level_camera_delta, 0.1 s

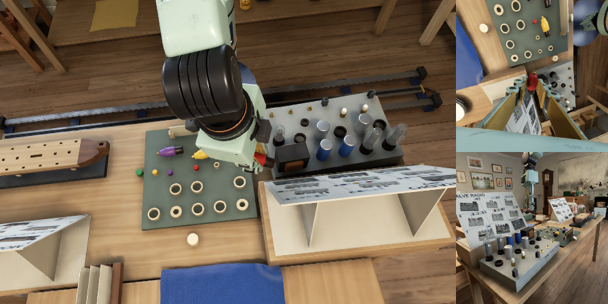R 18 631 322, 21 96 17, 27 -22 94, 30. Base. Camera 880, -7 88 47, 100 8 0

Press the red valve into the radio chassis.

R559495530510481513470 B500500500
